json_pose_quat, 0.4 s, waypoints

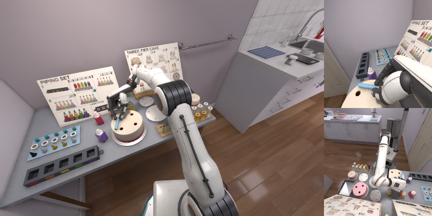R 491 386 917, -70 0 -71, 0 100 0, 0, tips 22 52 176, 23 80 177, 10 62 92, -14 58 82, -31 58 74. Base. Camera 23 154 1459, 70 -3 -72, -5 -100 0
{"arm": {"position": [0.491, 0.386, 0.917], "rotation": [0.380, 0.001, -0.925, 0.001], "gripper": 0.000, "thumb": [0.022, 0.052, 0.176], "index": [0.023, 0.080, 0.177], "middle": [0.010, 0.062, 0.092], "ring": [-0.014, 0.058, 0.082], "little": [-0.031, 0.058, 0.074]}, "base": [0.000, 0.000, 0.000]}

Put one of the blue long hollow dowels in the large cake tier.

{"arm": {"position": [0.490, 0.386, 0.916], "gripper": 0.002, "thumb": [0.022, 0.049, 0.176], "index": [0.023, 0.083, 0.177], "middle": [0.010, 0.062, 0.095], "ring": [-0.014, 0.058, 0.084], "little": [-0.030, 0.058, 0.075]}}
